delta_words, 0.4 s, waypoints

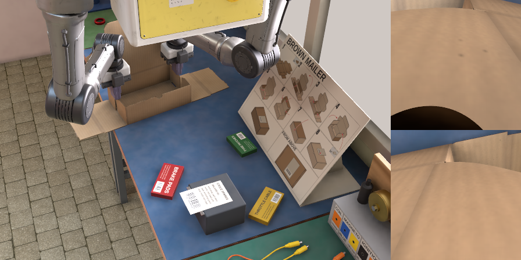R -65 976 1428, -4 100 7, 87 0 50, 0. L -254 980 1297, 0 100 -1, 87 0 50, 0. Base. Camera 1916, 0 66 75, 100 0 0

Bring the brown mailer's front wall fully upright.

R right 2 up 4 near 2 tipaway 0 open 40 L down 4 tipaway 0 B500500500
